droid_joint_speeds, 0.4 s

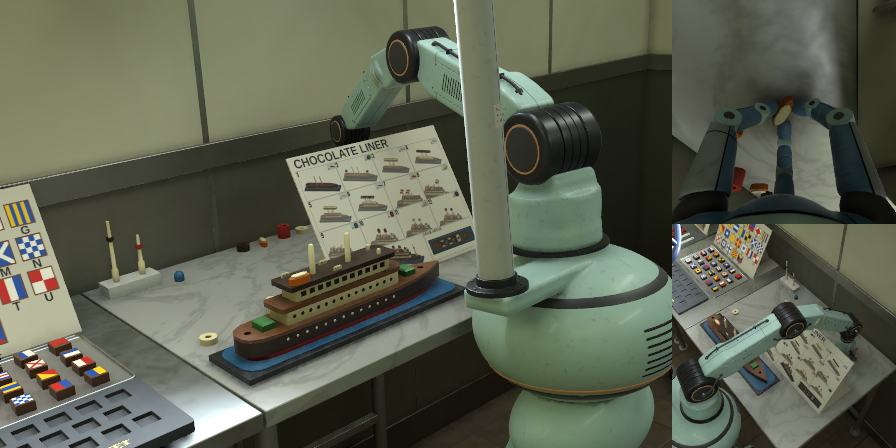R joints 10 60 63 2 51 -141, 626 -116 835, 1 1 -100, -63 77 0, 19, tips 0 -17 147, 15 10 146, -15 9 147. Torso joints 304. Base. Camera -776 1048 1430, 75 -59 -30, -63 -77 -6

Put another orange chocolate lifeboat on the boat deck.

[0.00, -0.04, 0.03, 0.00, 0.01, 0.00, 1.00, 0.000, 0.011, -0.008, -0.009, -0.010, -0.008, 0.005, -0.009, -0.005, 0.000, 0.000, 0.000, 0.000]
